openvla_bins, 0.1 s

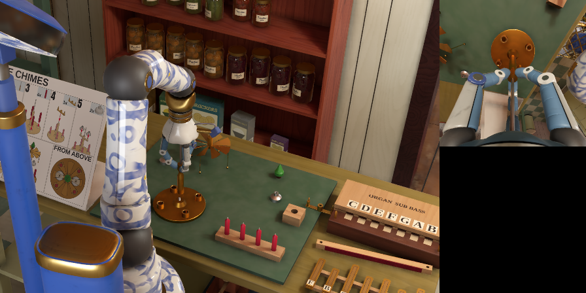R -103 48 1795, -3 81 58, -61 45 -65, 11, tips 0 -14 145, 12 6 146, -11 7 145. Base. Camera 1246, 4 -81 -59

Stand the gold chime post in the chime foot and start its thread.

128 128 128 128 128 128 0 128 128 128 128 128 128 128 128 128 128 128 128
